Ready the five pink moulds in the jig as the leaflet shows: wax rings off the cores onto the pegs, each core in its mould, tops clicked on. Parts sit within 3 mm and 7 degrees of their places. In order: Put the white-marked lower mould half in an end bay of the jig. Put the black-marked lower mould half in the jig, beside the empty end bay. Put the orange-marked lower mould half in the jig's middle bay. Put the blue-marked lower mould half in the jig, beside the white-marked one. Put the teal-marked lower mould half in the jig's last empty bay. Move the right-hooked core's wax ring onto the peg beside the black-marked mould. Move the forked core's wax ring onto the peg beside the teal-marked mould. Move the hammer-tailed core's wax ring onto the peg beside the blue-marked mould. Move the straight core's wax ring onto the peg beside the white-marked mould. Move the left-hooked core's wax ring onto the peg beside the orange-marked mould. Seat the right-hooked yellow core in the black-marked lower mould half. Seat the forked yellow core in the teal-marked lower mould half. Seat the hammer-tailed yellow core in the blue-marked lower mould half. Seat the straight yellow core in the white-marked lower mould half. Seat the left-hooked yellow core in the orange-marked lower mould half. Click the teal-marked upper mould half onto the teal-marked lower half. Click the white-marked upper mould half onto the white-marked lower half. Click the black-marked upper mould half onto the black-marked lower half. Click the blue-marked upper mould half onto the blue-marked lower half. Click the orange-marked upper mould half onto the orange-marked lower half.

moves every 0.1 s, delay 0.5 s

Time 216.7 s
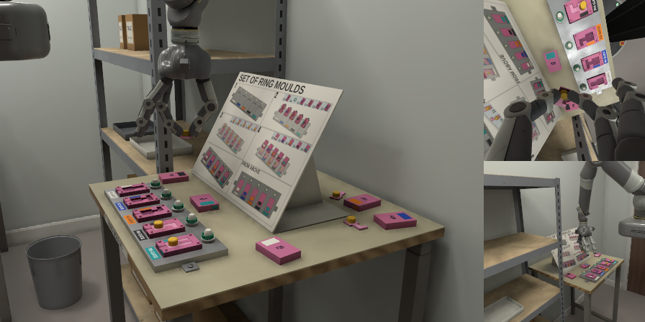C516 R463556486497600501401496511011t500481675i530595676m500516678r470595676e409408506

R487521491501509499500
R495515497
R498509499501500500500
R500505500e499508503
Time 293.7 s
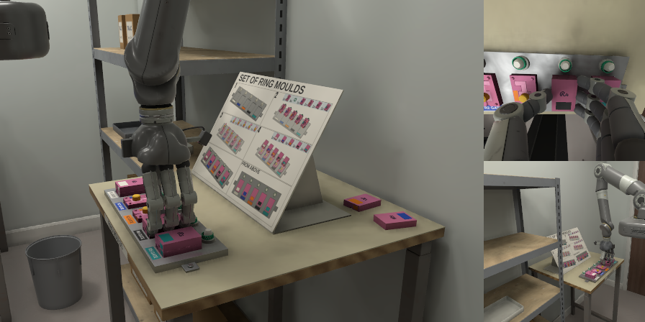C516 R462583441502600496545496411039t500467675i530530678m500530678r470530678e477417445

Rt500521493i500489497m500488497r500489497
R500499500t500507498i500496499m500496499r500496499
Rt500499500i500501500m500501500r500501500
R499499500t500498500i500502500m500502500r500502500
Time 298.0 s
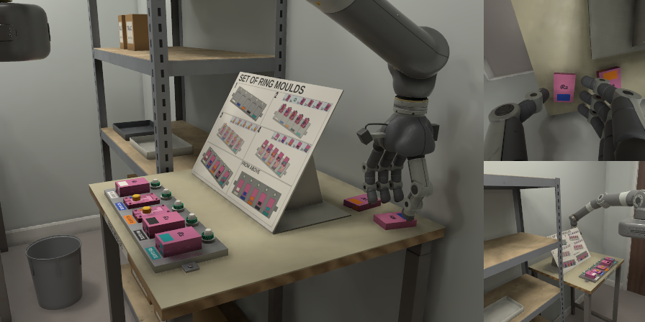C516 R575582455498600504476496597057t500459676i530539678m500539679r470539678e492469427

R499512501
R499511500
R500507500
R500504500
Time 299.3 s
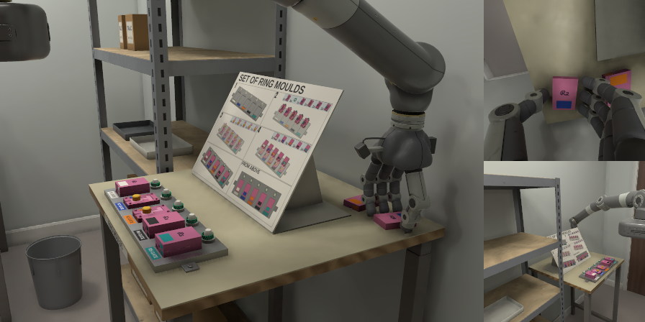C516 R575588455499600504476496597056t500460676i530538678m500539679r470539678e491473428

Rt500500501i500499500m500501500r500499500
Rt500510498i500495499m500496499r500496499
Rt500520494i500490497m500491498r500491497
Rt500528490i500486496m500486497r500486496
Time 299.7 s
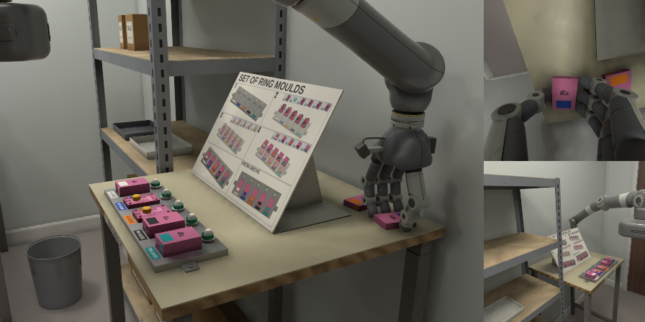C516 R575588455499600503476497597045t500464676i530532678m500533678r470533678e491473428

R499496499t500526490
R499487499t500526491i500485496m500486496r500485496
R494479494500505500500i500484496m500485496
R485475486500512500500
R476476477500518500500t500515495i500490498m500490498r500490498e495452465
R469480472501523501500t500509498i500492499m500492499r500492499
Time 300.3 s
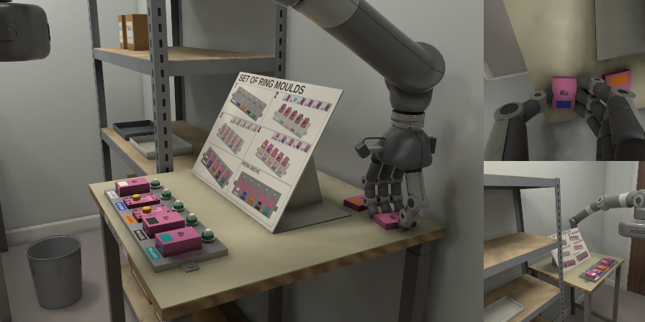C516 R575588455499600503476496597039t500468675i530530678m500530678r470530678e491472427

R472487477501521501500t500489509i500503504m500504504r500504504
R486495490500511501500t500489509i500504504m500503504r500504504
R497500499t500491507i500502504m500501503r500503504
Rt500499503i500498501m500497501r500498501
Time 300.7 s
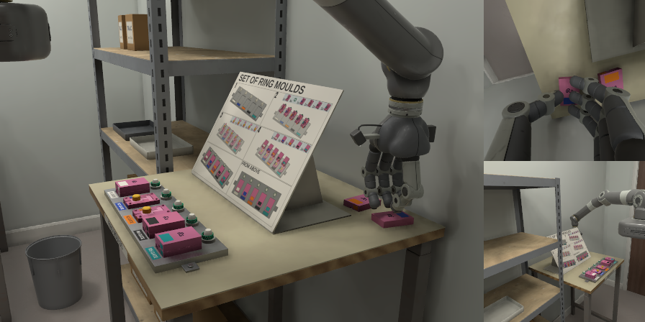C516 R570579451500600503488497599002t500491668i530516674m500517674r470516674e491455417

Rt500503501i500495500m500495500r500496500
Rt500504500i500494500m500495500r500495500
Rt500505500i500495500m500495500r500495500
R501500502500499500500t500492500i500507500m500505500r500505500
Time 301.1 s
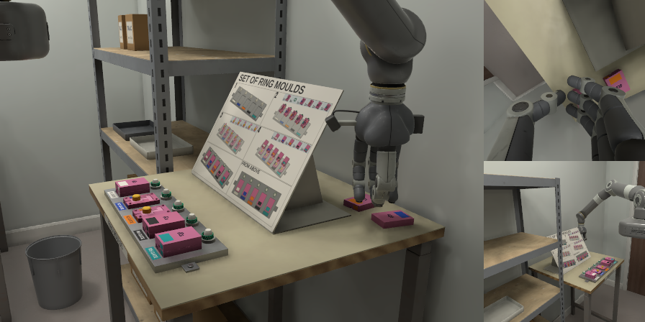C516 R561574443501600504512496599008t500486674i530515677m500517678r470517677e488445410

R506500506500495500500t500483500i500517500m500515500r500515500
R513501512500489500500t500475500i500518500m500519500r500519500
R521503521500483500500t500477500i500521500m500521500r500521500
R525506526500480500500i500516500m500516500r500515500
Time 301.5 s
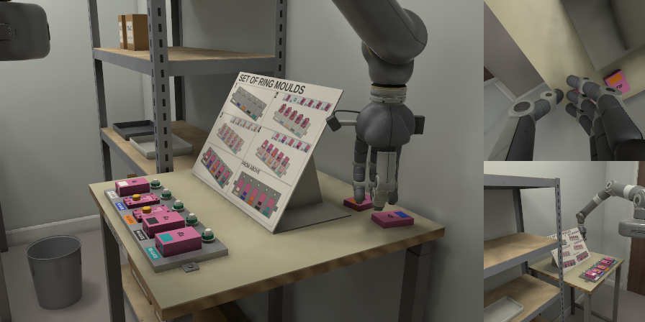C516 R561574443500600504512496599001t500488676i530510678m500512678r470513678e488446411

R522510524500482499500
R515513517499487499500m500504500r500504500
R508513508499493499500
R503512503
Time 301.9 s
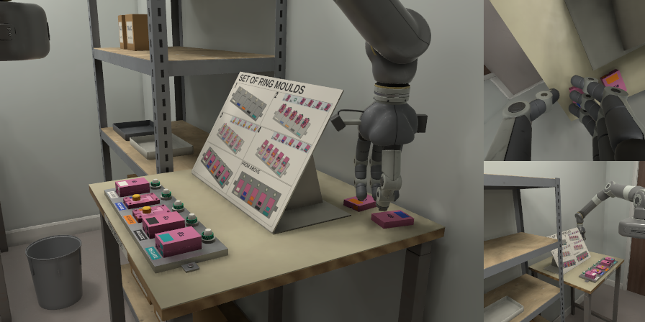C516 R565575447499600504500496600032t500471676i530525678m500526678r470526678e490452416

R501509500
R500505500
hold
R500500500
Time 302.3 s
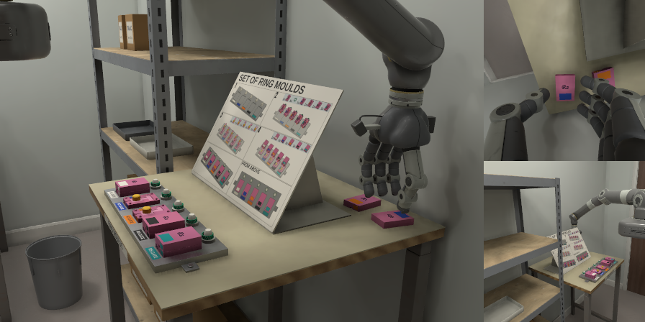C516 R574579456498600503476497597056t500460676i530538678m500539678r470538678e492465426

hold
hold
R500504500500499500500
R500509500500498500500
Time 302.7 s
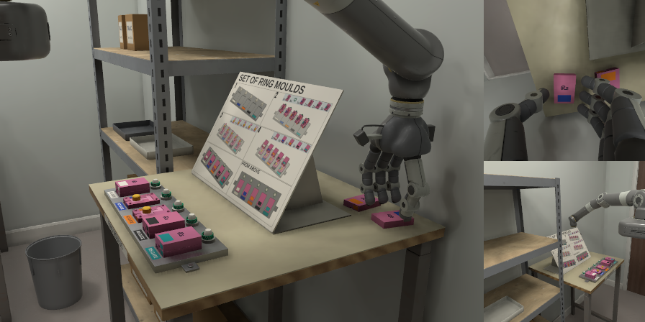C516 R574583456499600503475497597056t500459676i530539678m500539678r470539678e492467427

R500512501
R500511500
R500508500
R500505500
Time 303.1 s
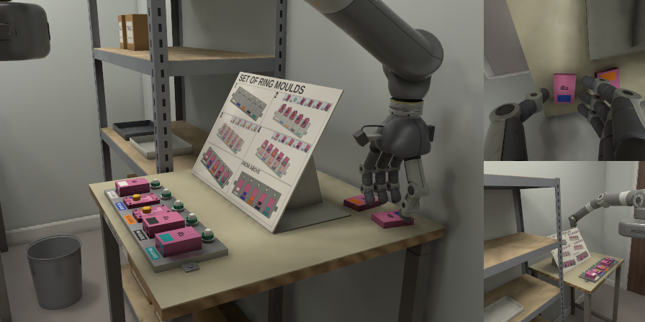C516 R574583456499600503475497597056t500459676i530539678m500539678r470539678e492468427

hold
Rt500499500
hold
hold
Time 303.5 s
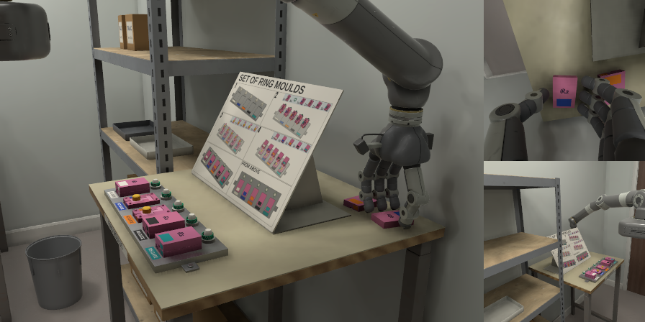C516 R574587456499600503474497596056t500459676i530539678m500539678r470539678e491473428

Rt500505500i500495500m500495500r500495500
R500500500
Ri500495500m500495500r500495500
Rt500505500i500495500m500495500r500495500
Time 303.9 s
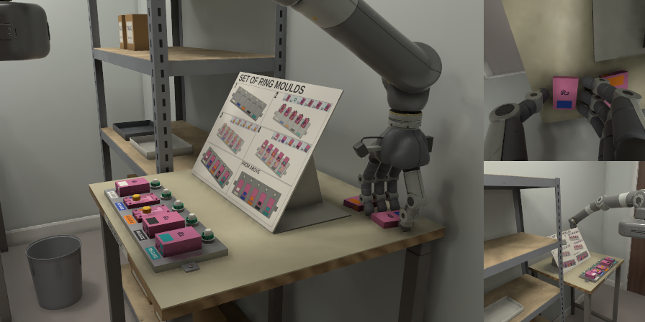C516 R574588456499600503474497596056t500459676i530539678m500539678r470539678e491473429

Rt500505500i500495500m500495500r500495500
Rt500505500i500495500m500495500r500495500
Rt500501500i500499500m500499500r500499500
Rt500511497i500495498m500495498r500496498
Rt500521493i500490497m500490497r500491497
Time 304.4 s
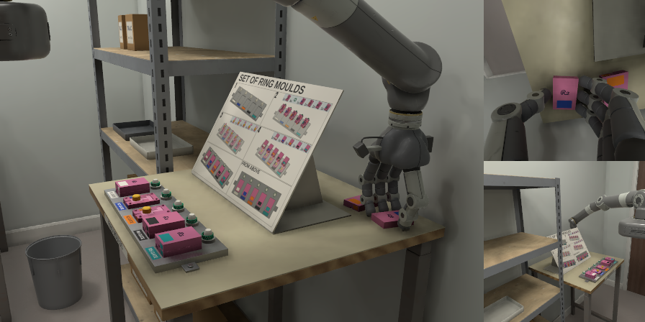C516 R574588456499600503474497596046t500463676i530533678m500533678r470533678e491473428

Rt500528490i500486496m500486496r500486496
R499496500
R499487499i500485496m500486496r500486496
R495479493501505500500m500485496
R486474484501511500500
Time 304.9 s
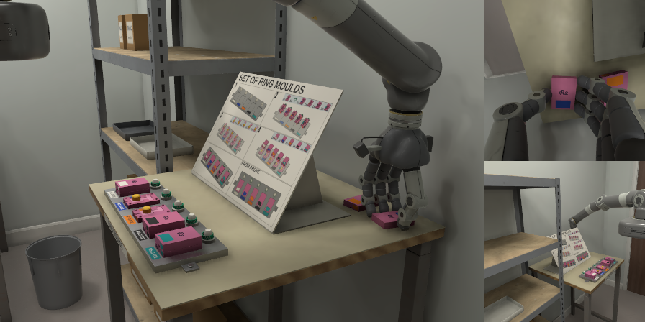C516 R574588456499600503474497596041t500466676i530530678m500530678r470530678e491473428

R477475476500518500500e495452465
R469480471500525501500
R464485469501529501500
R459487470501533501500e485450481
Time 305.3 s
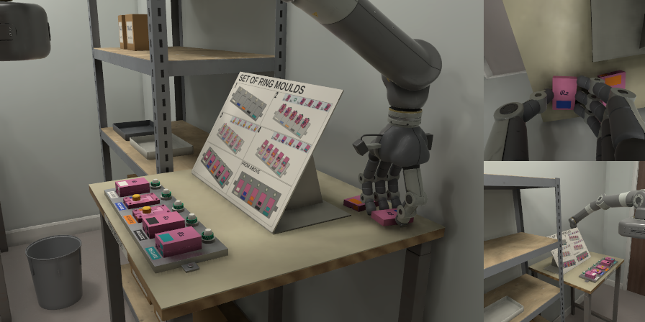C516 R574584456499600503475497597038t500468675i530530678m500530678r470530677e492466425

R454488470500538501500e483449491
R450488473500541501500e481452495
R447489476500541502500e480455499
R444489482500541502500e480458506
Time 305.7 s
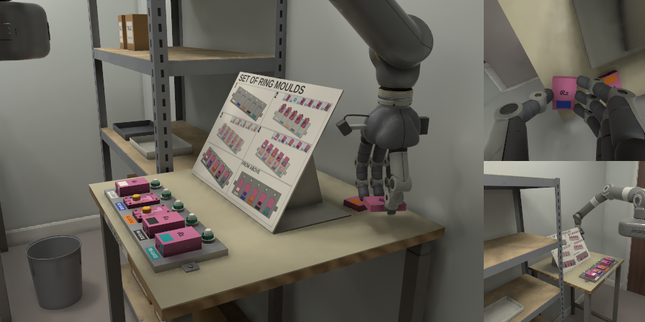C516 R562575445501600504506496600038t500468675i530530678m500530678r470530677e488444410

R442490489500541501500
R440493500500540501500
R440495512500537501500
R443499523499534502500
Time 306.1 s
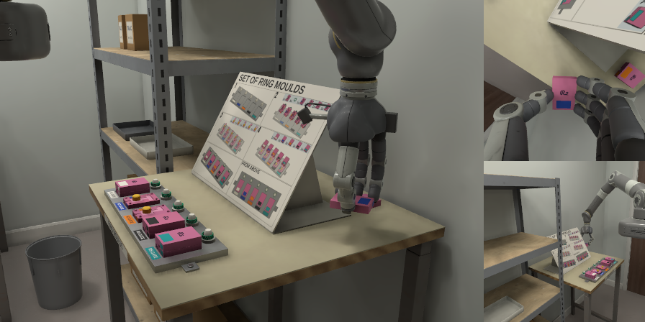C516 R541570433503600503561495579038t500468675i530530678m500530678r470530677e479422408

R447502531499531502500
R449504536500529501500
R450504538500529501500
R450504538499529501500
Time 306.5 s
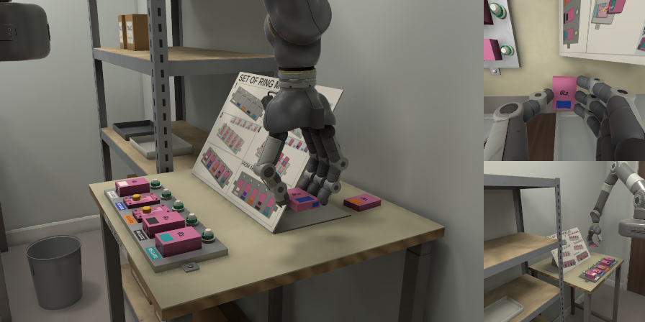C516 R515566430505600502596495529038t500468675i530530678m500530678r470530677e471406419

R451504538499528501500
R451504538499527501500
R450505537499527501500
R450506537499528500500
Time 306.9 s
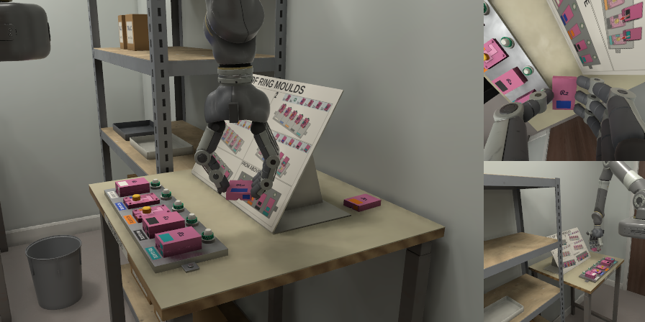C516 R492567444504600500598496481038t500468675i530530678m500530678r470530677e466401442

R451507536499527501500
R455509528500523500500
R461510517501518499500
R475512508502511500500
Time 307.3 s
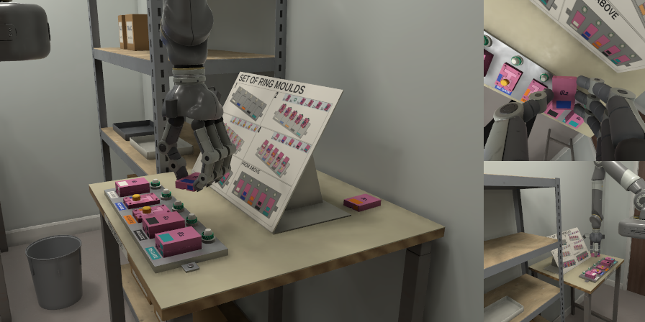C516 R470568461502600497580496441038t500468675i530530678m500530678r470530677e458401465

R488514503502504500500
R496512501501501500500
R499507500
R500503500
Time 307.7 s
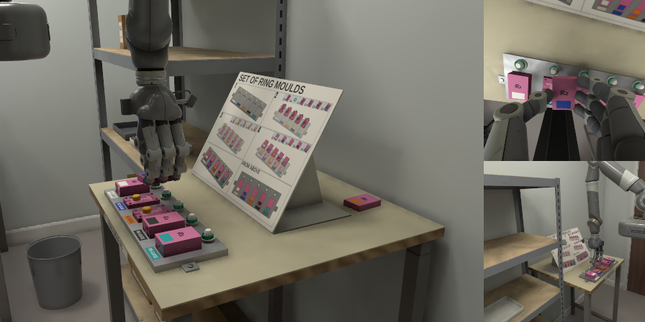C516 R449572475501600495552495415038t500468675i530530678m500530678r470530677e451405480

hold
hold
hold
R500503499500501500500
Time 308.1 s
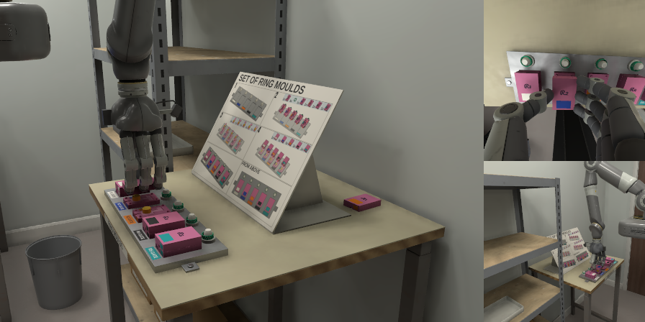C516 R444578476502600497545496411038t500468675i530530678m500530678r470530677e456411481

R500506498
R500508499
R500508500
R500506500
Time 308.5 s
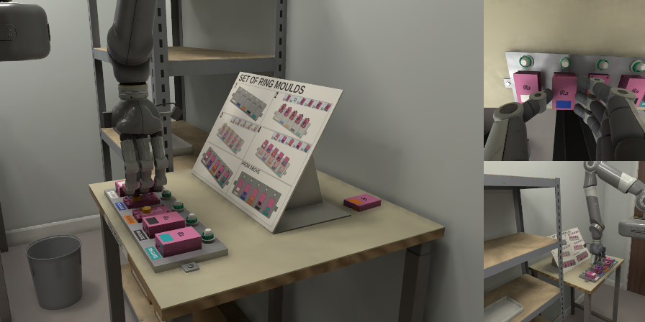C516 R444578476501600497546496411039t500467675i530530678m500530678r470530677e456411480

R500503500
R500503500
R500505500
R500506500
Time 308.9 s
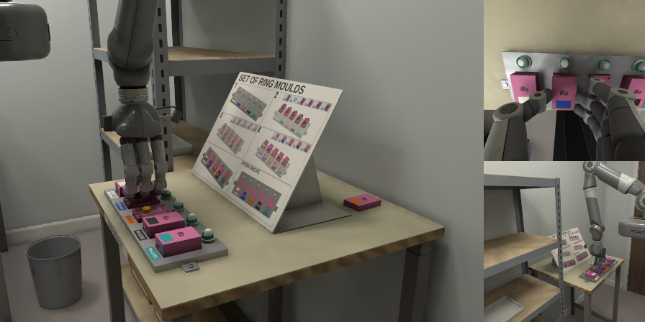C516 R444581476501600497545496411039t500467675i530530678m500530678r470530677e459415481

R500508500
R500509500
R500509500
R500508500
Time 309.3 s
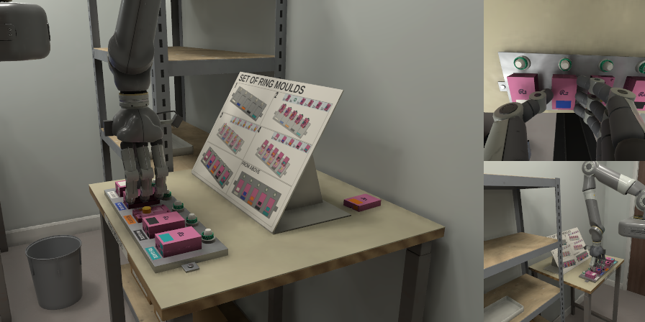C516 R444583476501600497545496411039t500467675i530530678m500530678r470530677e460416481

hold
R500504500
R500501500
R500499500
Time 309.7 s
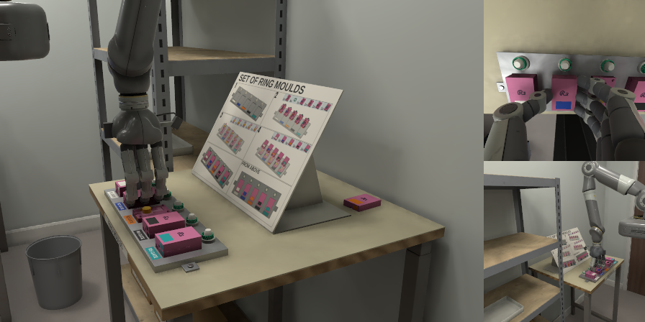C516 R444584476502600497545496411039t500467675i530530678m500530678r470530677e460417481

R500498500
hold
hold
hold
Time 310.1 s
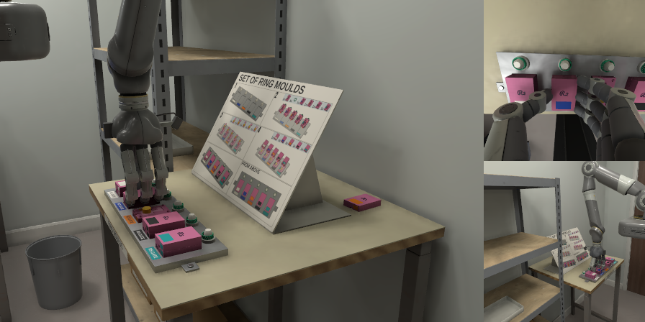C516 R444583476502600497545496411039t500467675i530530678m500530678r470530677e460417481

Rt500514496i500493498m500493498r500493498
R500499500t500501500i500499500m500499500r500499500
Rt500499500i500501500m500501500r500501500
Rt500498500i500503500m500503500r500503500
Rt500497500i500504500m500504500r500504500
Rt500494500i500507500m500507500r500506500
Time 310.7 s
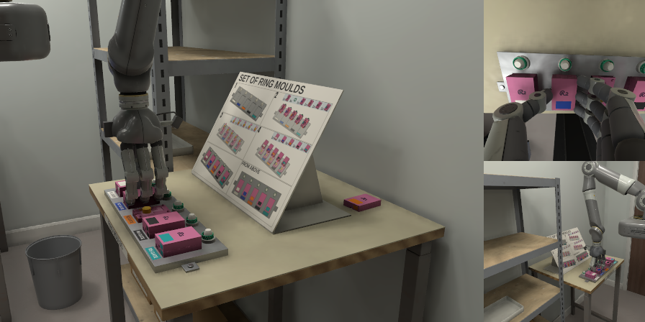C516 R444583476501600497545496411040t500467675i530530678m500530678r470531677e460416481

Rt500494500
Rt500496500r500504500
hold
hold
R500495500
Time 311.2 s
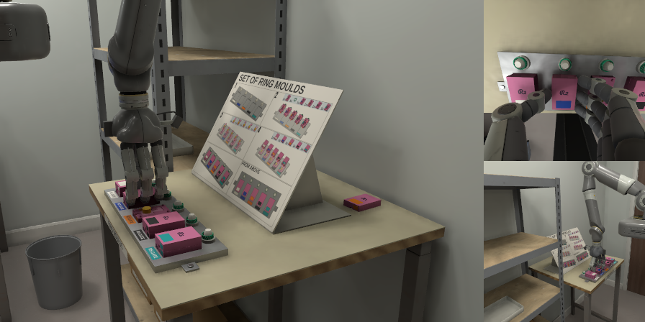C516 R444583476501600497545496411047t500463676i530534678m500534678r470534678e460416481

R501488500
R507483498500498500500
R516482496499494501500
R528485489499487501500
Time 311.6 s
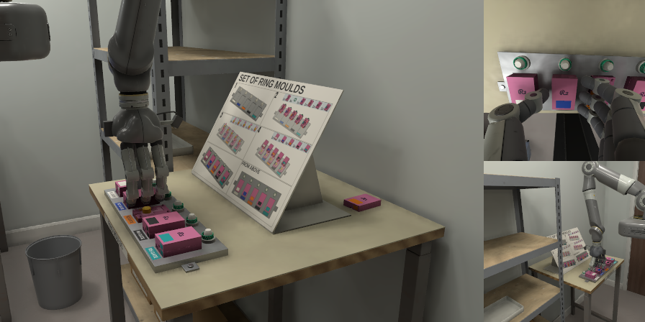C516 R444583476501600497545496411056t500459676i530539678m500539678r470539678e460416481

R538487478500480500500
R545489469500476500500
R548492464500473500500
R548494462500472500500
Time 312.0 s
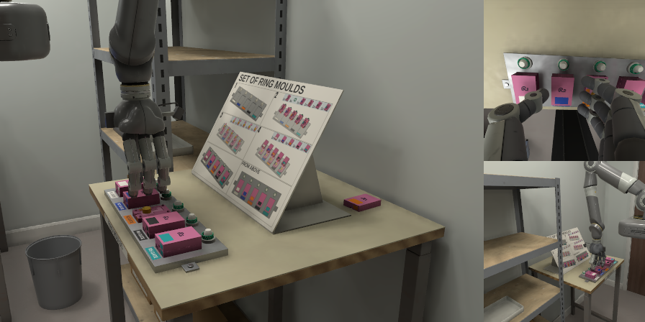C516 R447576475501600496549496413056t500459676i530539678m500539678r470539678e455408479

R548494462501473500500
R549495462501473500500
R549495461500472499500
R548495462500471499500
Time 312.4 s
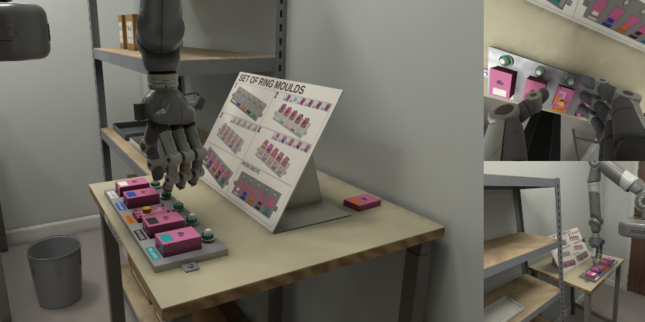C516 R466571463502600497577496436056t500459676i530539678m500539678r470539678e460403465

R549495464500471500500
R551497466500470500500
R554499470500469499500e510516445
R556502480500466499500e512523451
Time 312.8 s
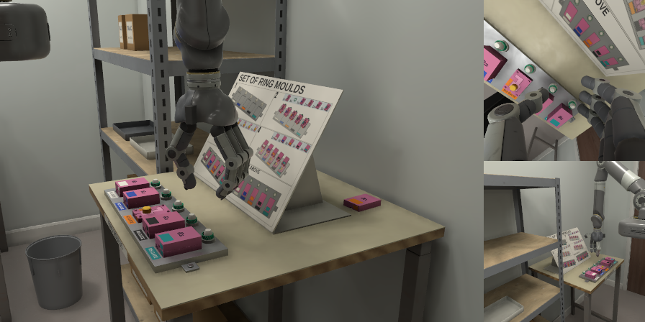C516 R488569445503600499597497474056t500459676i530539678m500539678r470539678e467402443

R559504491500463500500e514531463
R559507503500460500500e517537475
R556509513501459499500
R552510520501459499500
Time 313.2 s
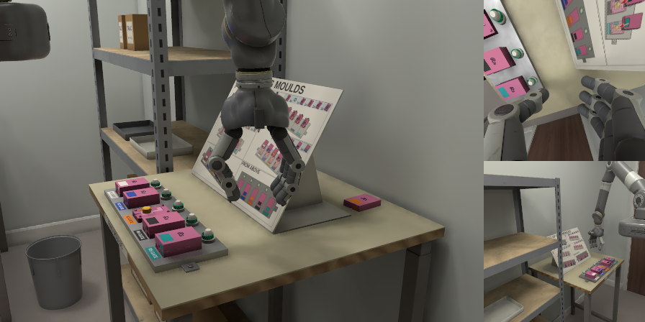C516 R511567430503600501598497521056t500459676i530539678m500539678r470539678e472407418

R548509524500459499500
R544509529500459499500
R540508532501460498500
R537508537501461498500
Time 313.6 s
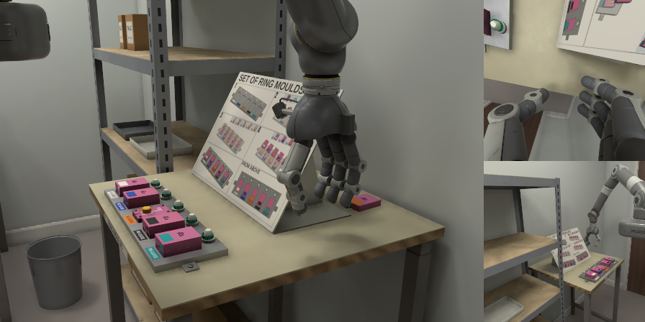C516 R537570430501600503568497573056t500459676i530539678m500539678r470539678e479423405

R534507544501462499500
R525507551501466499500
R514504556500472498500
R503502553499480498500
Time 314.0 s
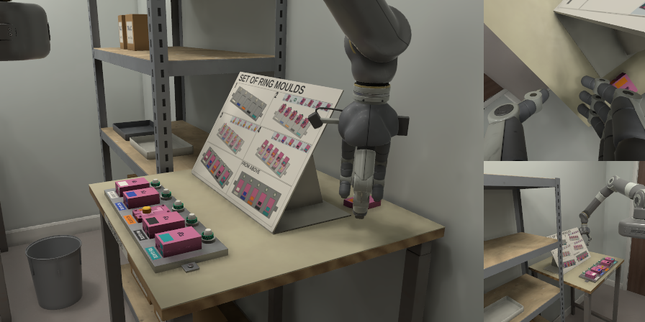C516 R556574442499600505512496599056t500459676i530539678m500539678r470539678e487442409

R495502545499487498500
R492506532499492498500
R495511517
R498512507500499500500
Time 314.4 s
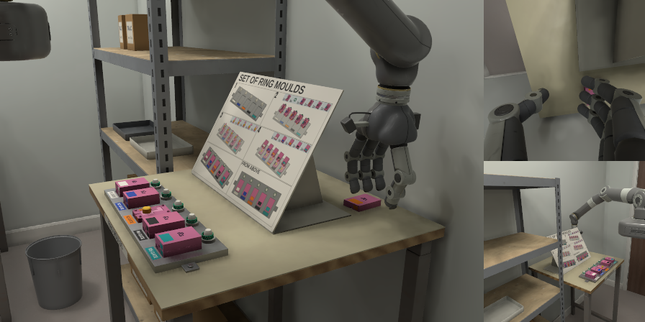C516 R568577464497600505461494592056t500459676i530539678m500539678r470539678e491458426

R500509502
R500506500
hold
hold
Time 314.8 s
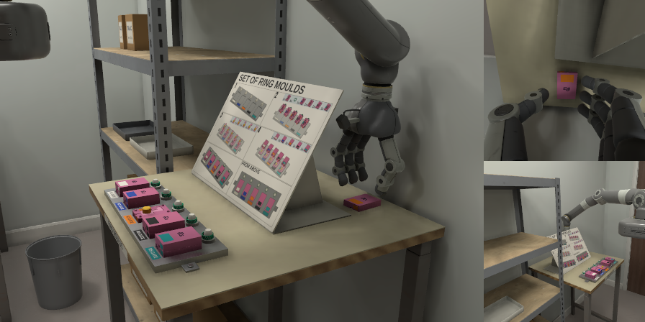C516 R565580479498600503448497585056t500459676i530539678m500539678r470539678e491461436

hold
R499504500
R499509500
R499511500
